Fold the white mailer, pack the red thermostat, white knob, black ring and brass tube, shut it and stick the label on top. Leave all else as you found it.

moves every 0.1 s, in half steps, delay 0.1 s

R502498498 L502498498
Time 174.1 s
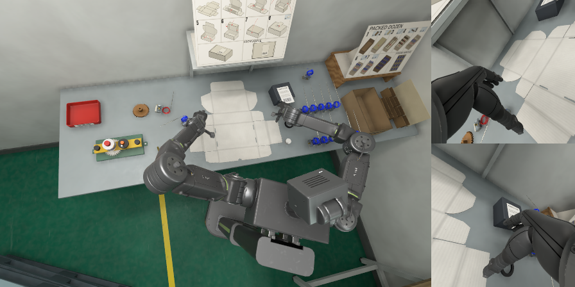C572 R615749375500600500522500598081t513490603i518589604m503590605r489590602l476588586e672686311 L509733346500600500478500403081t513510603i518411604m503411605r489410602l476412586e483642269

R502492498 L502492498
R502480498e498484500 L502480498e498484502
R502466498e498468500 L502466498e496470503
R501460496e498460500 L501460496e494464503
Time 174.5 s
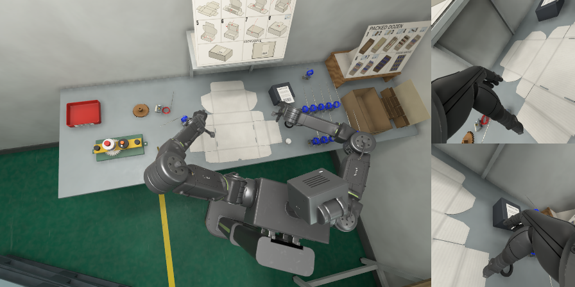C572 R615747375500600500522500598081t513490603i518589604m503590605r489590602l476588586e672684311 L509731346500600500478500403081t513510603i518411604m503411605r489410602l476412586e484639269

R501468496e498468500 L501466496e496470503
Le496484503
hold
hold
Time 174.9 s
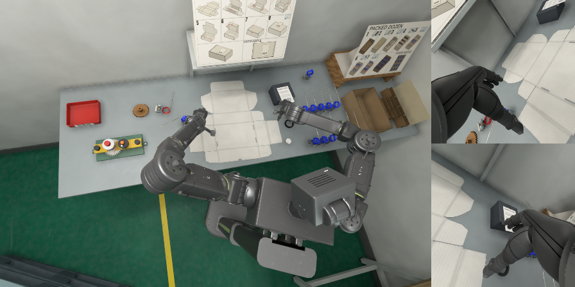C572 R615743375500600500522500598081t513490603i518589604m503590605r489590602l476588586e672680311 L509727346500600500478500403081t513510603i518411604m503410605r489410602l476412586e483636269

hold
hold
hold
B499502508
B496506522
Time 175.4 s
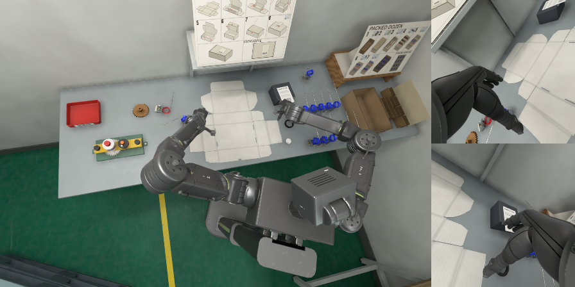C572 R615743375500600500522500598081t513490603i518589604m503590605r489590602l476588586e672680311 L509727346500600500478500403081t513510603i518411604m503411605r489410602l476412586e483635269

B493510538
B491514551
B489516561
B488518567
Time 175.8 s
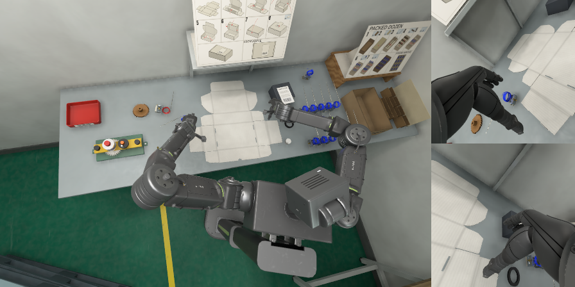C572 R596743376500600500512500599081t513490603i518589604m503590605r489590602l476588586e659680318 L494727335500600500488500401081t513510603i518411604m503411605r489410602l476412586e476635256

B488518568
B489516564
B490514556
B492511544
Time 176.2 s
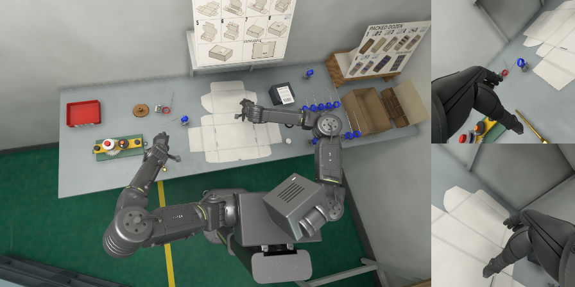C572 R554743369501600500489500599081t513490603i518589604m503590605r489590602l476588586e627680328 L463727307500600500511500401081t513510603i518411604m503411605r489410602l476412586e464635224

B495508529
B498504513
hold
hold
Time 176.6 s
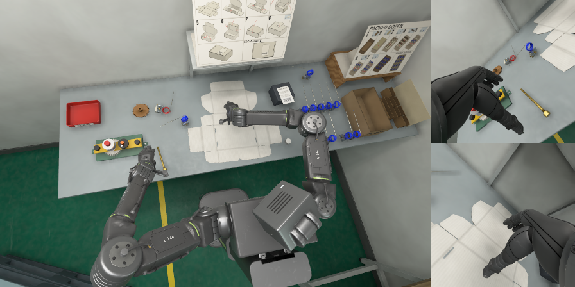C572 R542743365501600500482500598081t513490603i518589604m503590605r489590602l476588586e619680329 L455727296500600500518500402081t513510603i518411604m503411605r489410602l476412586e462636216

hold
hold
hold
hold
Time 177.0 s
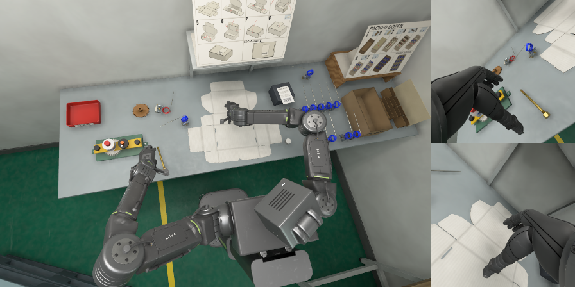C572 R542743366500600500482500598081t513490603i518589604m503590605r489590602l476588586e619680329 L456727297500600500518500402081t513510603i518411604m503410605r489410602l476412586e462635216

hold
hold
hold
R501500496498500502500
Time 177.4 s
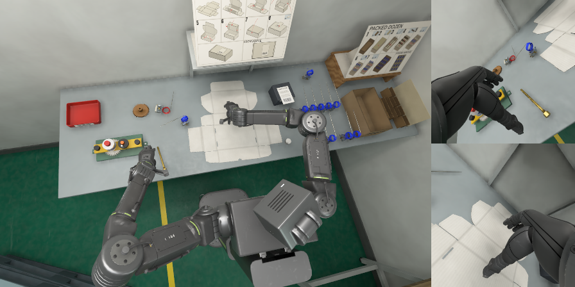C572 R542743366500600500482500598081t513490603i518589604m503590605r489590602l476588586e619680329 L456727297500600500518500402081t513510603i518411604m503411605r489410602l476412586e462635216

R498502488493502505500
R494508477484504511500e506506501
R489512463473508519500e510506500
R482516450461512530500e510504500
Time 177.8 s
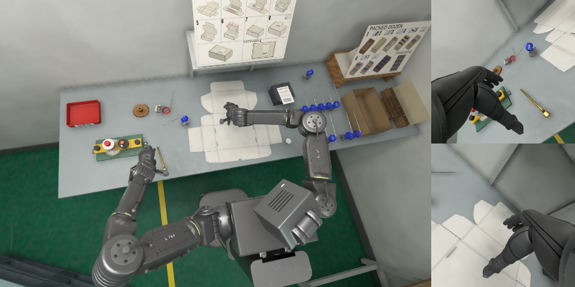C572 R541744363496600495483505598081t513490603i518589604m503590605r489590602l476588586e620681329 L456727297500600500518500402081t513510603i518411604m503411605r489410602l476412586e462635216

R474514436448518538500e518510501
R465506425438524547500e520512500
R458494416427532553500e520512500
R451476412416540561500e529518501
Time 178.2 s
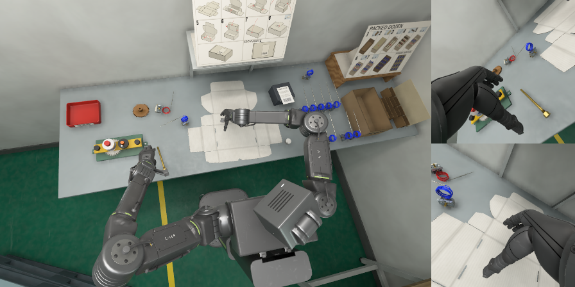C572 R535746352473591468490530595081t513490603i518589604m503590605r489590602l476588586e623682329 L456727297500600500518500402081t513510603i518411604m503411605r489410602l476412586e462635216

R445454415404548565500e532518498
R443430427395558571500e536522499
R446408449388568572500e538522495
R452388481377578572500e542526498
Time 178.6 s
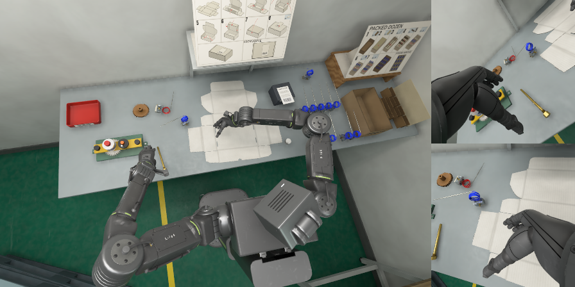C572 R524737338433548444494572569081t513490603i518589604m503590605r489590602l476588586e629685329 L456727297500600500518500402081t513510603i518411604m503411605r489410602l476412586e462635216

R464378515371586571500e542528496
R483378552362592569500e546528493
R507390588358600566500e549530491
R531414618352604559500e549530489
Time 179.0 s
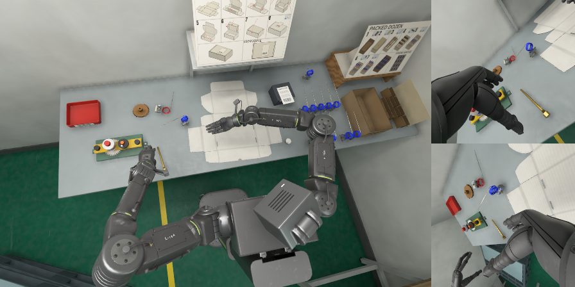C572 R517716342405480476477597510081t513490603i518589604m503590605r489590602l476588586e636688328 L456727297500600500518500402081t513510603i518411604m503410605r489410602l476412586e462635216

R559450637347606554500e549528489
R582488643346606548500e544524487
R605530637345608542500e546526485
R622566617348606535500e548528483
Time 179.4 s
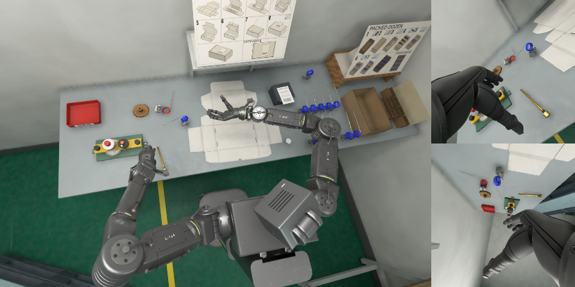C572 R524707363420464548445575463081t513490603i518589604m503590605r489590602l476588586e642691326 L456727297500600500518500402081t513510603i518411604m503410605r489410602l476412586e462635217

R633594591351602528500e547528481
R640610561357596521500e549526478
R640614528364590514500e546528477
R634610497371580508500e543526478
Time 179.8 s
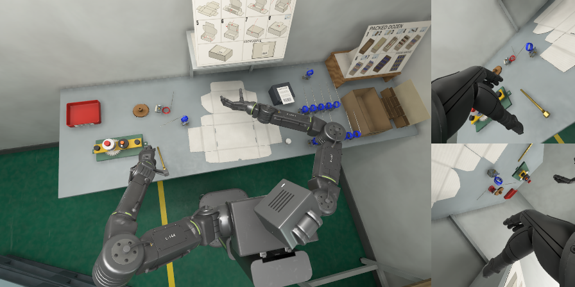C572 R549724383473526593408521467081t513490603i518589604m503590605r489590602l476588586e651696322 L456727297500600500518500402081t513510603i518411604m503411605r489410602l476412586e462635217

R625598470379568505500e542526476
R610582448389556503500e540522476
R596564435398544501500e536518477
R580544428409534501500e532516478
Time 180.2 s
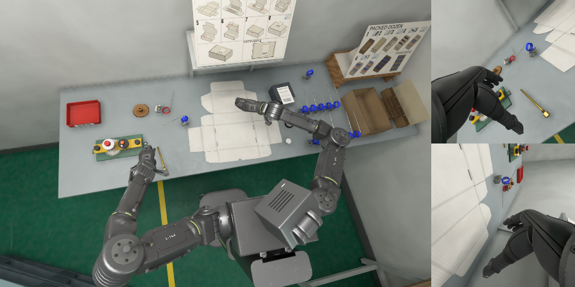C572 R570741378501580561400504496081t513490603i518589604m503590605r489590602l476588586e659700318 L456727297500600500518500402081t513510603i518411604m503411605r489410602l476412586e463635217

R566528428419526503500e527514481
R554514433429518503500e525514481
R542504441442512505500
R531500449454508505500
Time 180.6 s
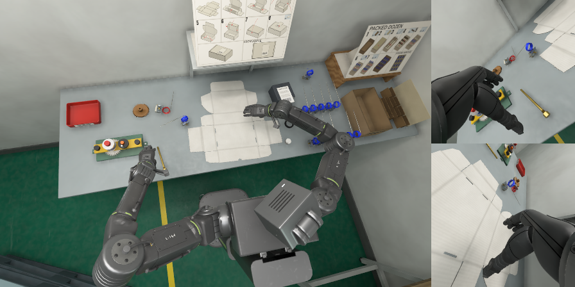C572 R581747365506598519401504509081t513490603i518589604m503590605r489590602l476588586e663702314 L456727297500600500518500402081t513510603i518411604m503410605r489410602l476412586e462635217

R523498463466506502500
R516496475478502502500
hold
R503498493
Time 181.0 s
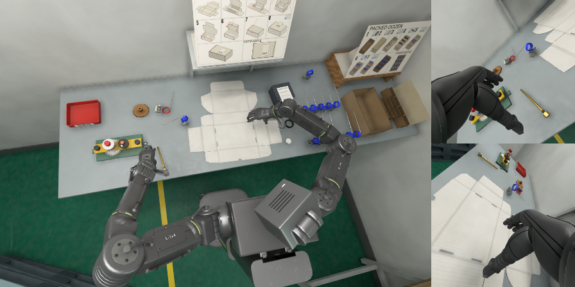C572 R584747358504600501401504511081t513490603i518589604m503590605r489590602l476588586e665702313 L456727297500600500518500402081t513510603i518411604m503411605r489410602l476412586e462635217

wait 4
R502498498
R501498496
hold
hold
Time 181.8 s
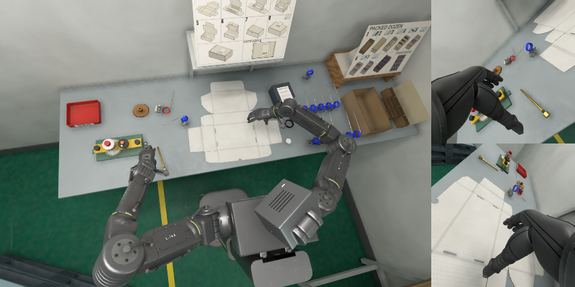C572 R584747358504600500401504511081t513490603i518589604m503590605r489590602l476588586e665702313 L456727297500600500518500402081t513510603i518411604m503410605r489410602l476412586e462635217

R502498498
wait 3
L504504497500500498500
L505512495499498496500e482522493
L511528492499498492500e469540486
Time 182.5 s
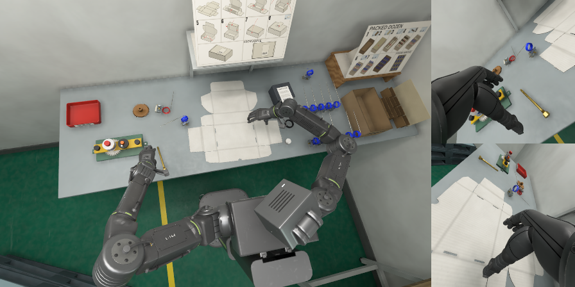C572 R584746358504600500401504511081t513490603i518589604m503590605r489590602l476588586e665702313 L456727297501600500518499402081t513510603i518411604m503411605r489410602l476412586e462635217

L519544492499498486500e453564480
L531562494499498482500e444586482
L547576499498500478500e435610488
L567586510497502476500e430634497
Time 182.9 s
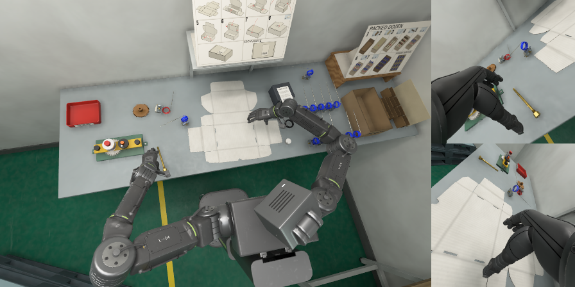C572 R584747358504600500401504511081t513490603i518589604m503590605r489590602l476588586e665703313 L461737296510599499519497402081t513510603i518411604m503411605r489410602l476412586e453649213

L590590524497506476500e429654513
L615590537500510478500e436668537
L638582551503516481500e446678559
L659566565507520484500
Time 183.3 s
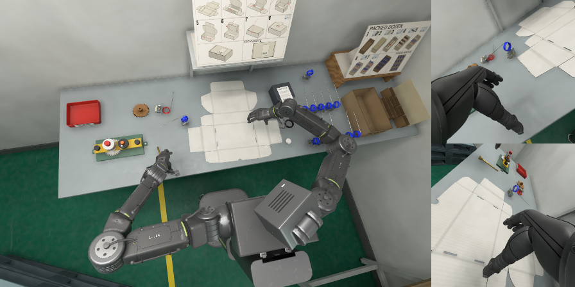C572 R584746358504600500401504511081t513490603i518589604m503590605r489590602l476588586e665702313 L475750300522597497515493401081t513510603i518411604m503410605r489410602l476412586e445668215

L675546573510524488500
L686524577515524491500e502654636
L691504573521526494500e520632647
L690482566526526497500e535606654
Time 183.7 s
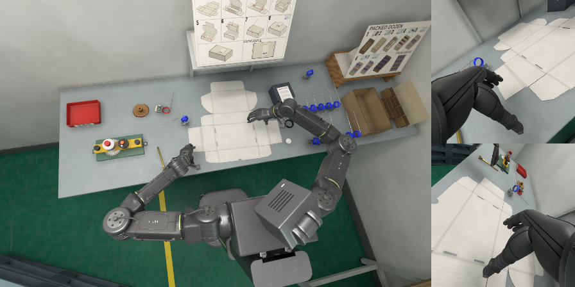C572 R584747358504600500401504511081t513490603i518589604m503590605r489590602l476588586e665702313 L507758313529596500500500400081t513510603i518411604m503410605r489410602l476412586e441702238

L681468553529524501500e550582653
L665458542529522501500e558560644
L646454529529520501500e559538629
L624456519526516499500e557526607
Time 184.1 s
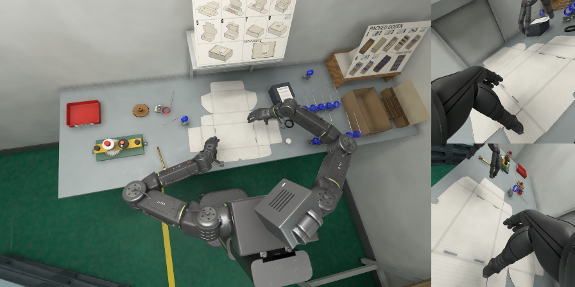C572 R584747358504600500401504511081t513490603i518589604m503590605r489590602l476588586e665702313 L532753321529595509488513402081t513510603i518411604m503410605r489410602l476412586e447712256

L596460510522512500500e549516584
L568470503516510499500e538508558
L539482501510506500500e523504534
L518490499
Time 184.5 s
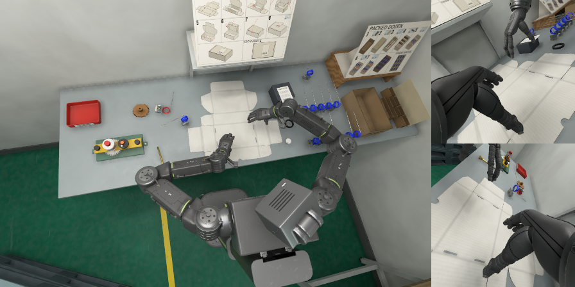C572 R584747358504600500401504511081t513490603i518589604m503590605r489590602l476588586e665702313 L548747324530594519481525405081t513510603i518411604m503410605r489410602l476412586e457715273

hold
hold
hold
L500500498
hold
hold
L499500496
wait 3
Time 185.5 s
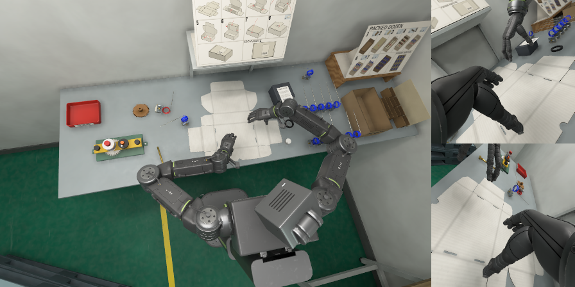C572 R584747358504600500401504511081t513490603i518589604m503590605r489590602l476588586e665702313 L549747323530593519481526405081t513510603i518411604m503410605r489410602l476412586e457716273

hold
Ri499500500m500496500r500499500
Ri498500500m500476497r500485501l500495502
Ri496500500m501455480r500459492l503472506
Ri496500500m501455466r502447467l506450491
Rm501473462r502462458l506452467
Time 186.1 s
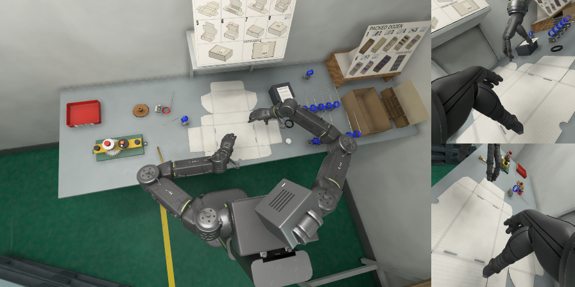C572 R584747358504600500401504511074t513490603i516589604m504564601r489571603l477579590e665702313 L549747323530593519481526405081t513510603i518411604m503410605r489410602l476412586e457716273

Rm500491476r502485466l502473462
Rm501498490l501495474
Rm501499497r500499494l501501492
Rr500500496l501501496
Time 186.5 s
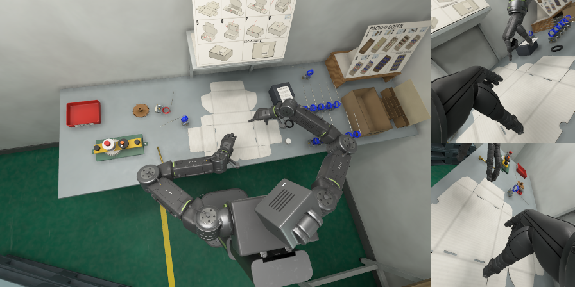C572 R584747358504600500401504511060t513489603i513588604m505537563r492533559l482532553e665702313 L549747323530593519481526405081t513510603i518411604m503410605r489410602l476412586e457716273

Rm500500499r500500498l501500498 Li499500500m500504500r500501500
Rr500500499 Li498500500m500524497r500515501l500505502
Rr500501499l500500499 Li496500500m501545480r500540492l503528506
Li496500500m501545466r502553468l506550491
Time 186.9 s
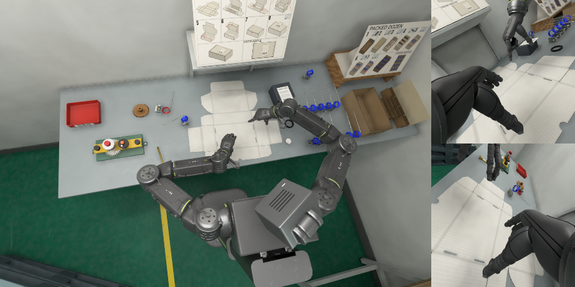C572 R584747358504600500401504511060t513489603i513588604m505537562r492533556l483532551e665702313 L549747323530593519481526405079t513510603i516411604m503426604r489419603l477416588e457716273

Lm501527462r502538454l506548467
Lm501509477l502527462
Ll501505474
Lm500501497l500499492
